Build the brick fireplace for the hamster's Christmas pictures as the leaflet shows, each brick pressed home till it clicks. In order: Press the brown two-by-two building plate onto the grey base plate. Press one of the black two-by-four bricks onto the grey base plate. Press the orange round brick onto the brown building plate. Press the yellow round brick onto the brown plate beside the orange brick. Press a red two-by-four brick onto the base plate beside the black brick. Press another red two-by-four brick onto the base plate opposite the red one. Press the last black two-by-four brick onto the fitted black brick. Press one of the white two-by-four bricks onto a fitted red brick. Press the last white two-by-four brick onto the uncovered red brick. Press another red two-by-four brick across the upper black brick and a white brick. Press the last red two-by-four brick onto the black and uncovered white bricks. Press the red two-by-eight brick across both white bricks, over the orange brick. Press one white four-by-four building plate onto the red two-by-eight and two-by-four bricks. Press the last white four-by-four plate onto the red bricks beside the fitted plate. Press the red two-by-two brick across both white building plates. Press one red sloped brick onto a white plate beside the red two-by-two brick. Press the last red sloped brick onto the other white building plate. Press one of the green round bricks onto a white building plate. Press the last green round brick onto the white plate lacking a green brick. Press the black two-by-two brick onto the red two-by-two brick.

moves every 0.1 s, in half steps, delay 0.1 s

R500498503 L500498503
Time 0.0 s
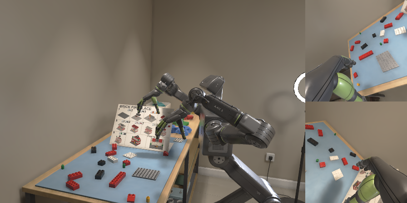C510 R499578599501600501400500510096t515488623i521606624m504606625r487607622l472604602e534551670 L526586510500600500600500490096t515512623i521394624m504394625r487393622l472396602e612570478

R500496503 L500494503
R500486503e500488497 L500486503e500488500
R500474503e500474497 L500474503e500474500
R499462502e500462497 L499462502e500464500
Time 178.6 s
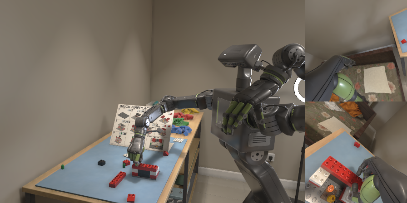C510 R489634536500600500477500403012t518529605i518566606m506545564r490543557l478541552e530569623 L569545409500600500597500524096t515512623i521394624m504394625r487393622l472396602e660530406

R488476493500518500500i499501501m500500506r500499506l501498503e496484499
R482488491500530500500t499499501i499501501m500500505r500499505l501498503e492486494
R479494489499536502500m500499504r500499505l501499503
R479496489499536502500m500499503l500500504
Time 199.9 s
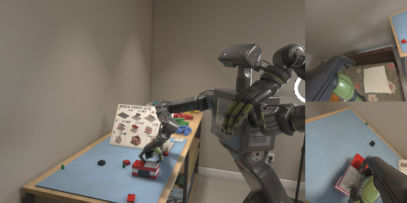C510 R506632536510599498403511522032t516515607i516580607m507545564r490542558l478541552e522575608 L569545409500600500597500524096t515512623i521394624m504394625r487393622l472396602e660530406

R502482501i500500502m500500506r500500504
R502488501t500499502m500500506l501498503
Rt500500501i500500502m500500505r500500503l500499502
Rm500499504r500500502
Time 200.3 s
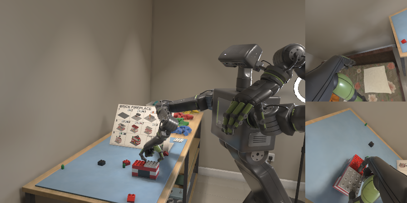C510 R507629536511599498403511522037t515511612i515582612m507544571r490542562l478540555e521574608 L569545409500600500597500524096t515512623i521394624m504394625r487393622l472396602e660530406

Rr500500502l500500502
Rr500500502
Rl501500502
R500500503l501500502
Rr500499501
hold
Rr500499501l500500501
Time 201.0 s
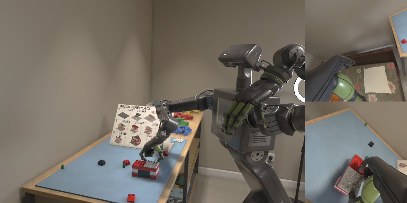C510 R507629536511599498403511522036t515512612i515582613m507543574r490541565l479539559e521574608 L569545409500600500597500524096t515512623i521394624m504394625r487393622l472396602e660530406

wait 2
R498482509t500502500i500498500
R495466519t500505499i500495499m500500498r500500498l501500498
R491458541t500501500i500498500m499500500r500499500l501500500
R487458560t500503500i500497500m500500499r500500499l500500499
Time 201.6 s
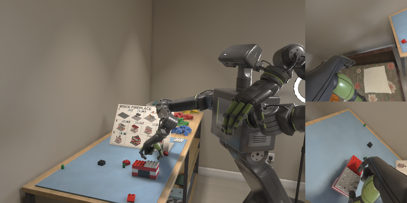C510 R506626537511599498403511523033t515513612i515580613m507543573r490540565l479539559e522572610 L569545409500600500597500524096t515512623i521394624m504394625r487393622l472396602e660530406

R487462560t500503499i500498499m500500497r500500497l500500497
R492472547t500503499l500500497
R496484525m500500497r500500497
Rt500496499i500504500m500500504r500500504l500500503
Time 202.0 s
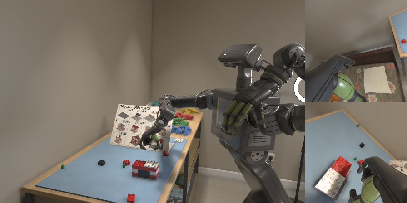C510 R503618549511599498403511522028t515517611i515577612m506543570r490540562l479539556e528567621 L569545409500600500597500524096t515512623i521394624m504394625r487393622l472396602e660530406

Rt500499500i500501500m500500504r500500503
Rt500497499i500503499m500500504l500500502
Rr500500501l501500501 B500500499
Ri500501499 B500500492
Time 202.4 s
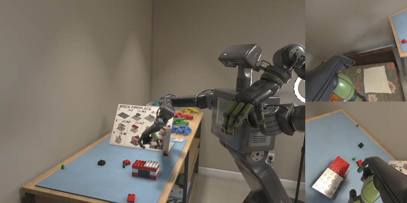C510 R503617549511599498403511522031t515515610i515579611m506543574r490540565l478539559e528566622 L569545409500600500597500524096t515512623i521394624m504394625r487393622l472396602e660530406

B500500480
B500500465
B500500452
B500500441
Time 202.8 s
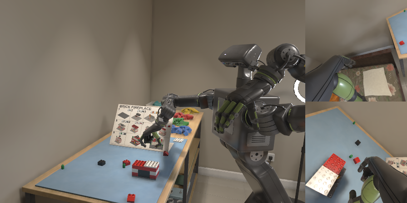C510 R505617556511599497405511528033t515514610i515580610m506543574r490540566l479539559e534566627 L562545411500600500598500518096t515512623i521394624m504394625r487393622l472396602e654530404

B500501434
B500501429
B500500426
B500500428
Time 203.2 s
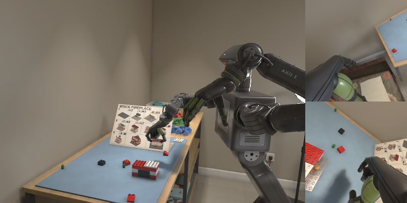C510 R513617576510599495412511546033t515514610i515580610m506543574r490540566l479539559e555566640 L542545423500600500600500499096t515512623i521394624m504394625r487393622l472396602e630530398

B501500434
B501500443
B500500452
B500501464
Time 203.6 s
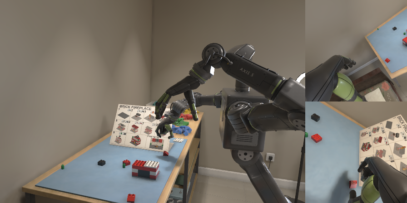C510 R525617595509599493423511563033t515514610i515580610m506543574r490540566l479539559e580566649 L523545440500600500598500479096t515512623i521394624m504394625r487393622l472396602e604530397

B500501479
hold
hold
hold
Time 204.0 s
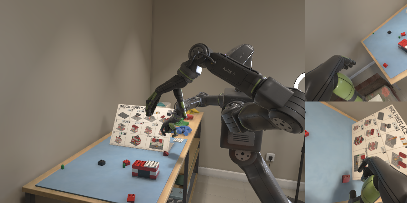C510 R531617601508599493428511568033t515514610i515580610m506543574r490540566l479539559e589566651 L517545446500600500596500472096t515512623i521394624m504394625r487393622l472396602e595530398

hold
R507486508500498500500
R515474517500492500500
R531480531500480500500
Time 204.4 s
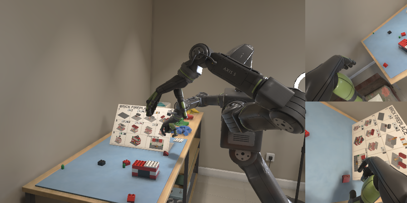C510 R531616601508599493427511568033t515514610i515580610m506543574r490540566l479539559e589566651 L517545446500600500596500472096t515512623i521394624m504394625r487393622l472396602e595530398

R543492546502470501500
R548498552500466503500
R550498553500464503500
R553498553500462503500
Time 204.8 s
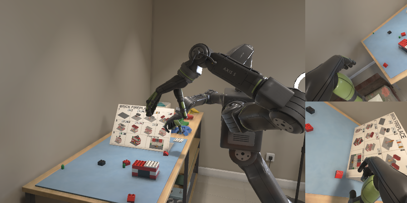C510 R539614610509600495415510552033t515514610i515580610m506543574r490540566l479539559e608561657 L517545446500600500596500472096t515512623i521394624m504394625r487393622l472396602e595530398

R550500553500462503500
R550500553500462500500
R550500553500462500500
R548500552499462502500
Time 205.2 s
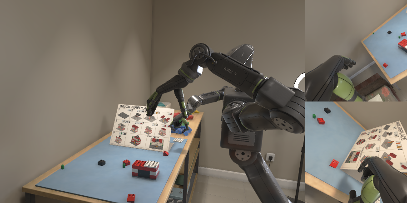C510 R550614621508600498404508526033t515514610i515580610m506543574r490540566l479539559e635554656 L517545446500600500596500472096t515512623i521394624m504394625r487393622l472396602e595530398

R548500552499462502500
R547500554499462502500e573476467
R546502555499460502500
R541506559500460503500
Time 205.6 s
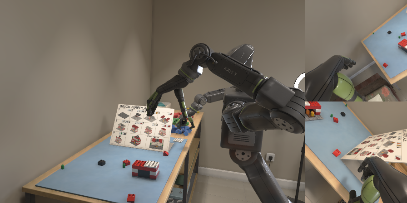C510 R561614633507600500400507499033t515514610i515580610m506543574r490540566l479539559e654547649 L517545446500600500596500472096t515512623i521394624m504394625r487393622l472396602e595530398

R537510561500460503500
R528516562499460502500
R520520563499462502500
R507526563499460502500
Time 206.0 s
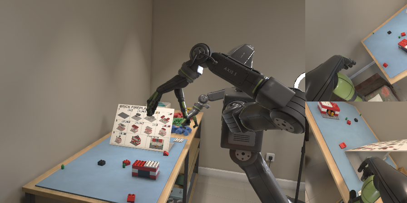C510 R569616646504600501405505471033t515514610i515580610m506543574r490540566l479539559e660545646 L517545446500600500596500472096t515512623i521394624m504394625r487393622l472396602e595530398

R495530562499460502500
R483536558499460502500
R476538555499462502500
R470540550499462502500
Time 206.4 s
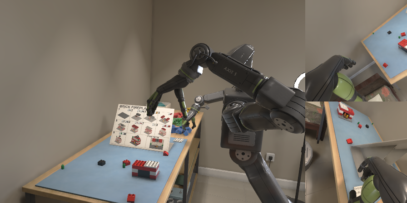C510 R569623660503600501417503444033t515514610i515580610m506543574r490540566l479539559e651550651 L517545446500600500596500472096t515512623i521394624m504394625r487393622l472396602e595530398

R465542546500462503500
R462542546502462501500
R464542548500462500500
R464540543499464502500
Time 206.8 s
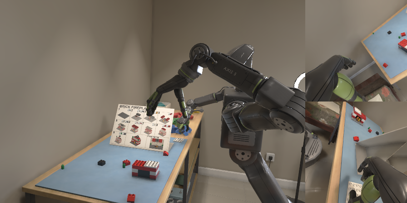C510 R561632671501600501436501423033t515514610i515580610m506543574r490540566l479539559e633556657 L517545446500600500596500472096t515512623i521394624m504394625r487393622l472396602e595530398

R468540539499466502500
R479534527500476500500
R489528514502484501500
R497514508502492501500
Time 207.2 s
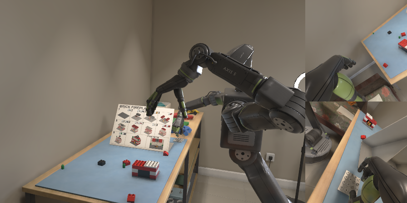C510 R555641678500600499456499410033t515514610i515580610m506543574r490540566l479539559e612564657 L517545446500600500596500472096t515512623i521394624m504394625r487393622l472396602e595530398

hold
R501498498
hold
hold
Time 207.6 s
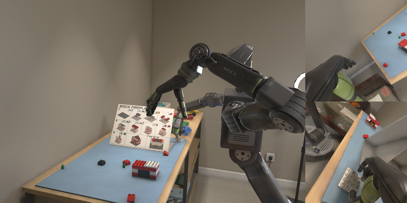C510 R554643679500600499460499409033t515514610i515580610m506543574r490540566l479539559e609566656 L517545446500600500596500472096t515512623i521394624m504394625r487393622l472396602e595530398

hold
hold
R498496499
hold
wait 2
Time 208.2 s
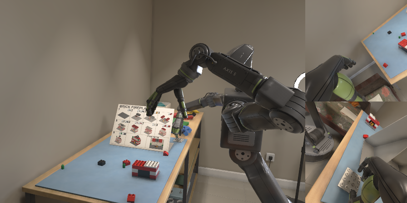C510 R554643679500600500459500409033t515514610i515580610m506543574r490540566l479539559e609566656 L517545446500600500596500472096t515512623i521394624m504394625r487393622l472396602e595530398

R498512496e491498498
R498524493501498498500
R498526496
R501524498
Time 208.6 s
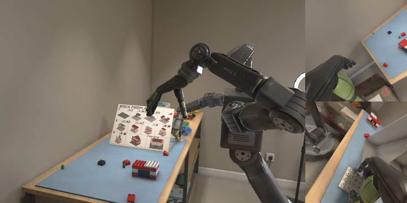C510 R554647678501600500460500408033t515514610i515580610m506543574r490540566l479539559e607566656 L517545446500600500596500472096t515512623i521394624m504394625r487393622l472396602e595530398

R501514498
hold
Rt501505497i501495497
hold
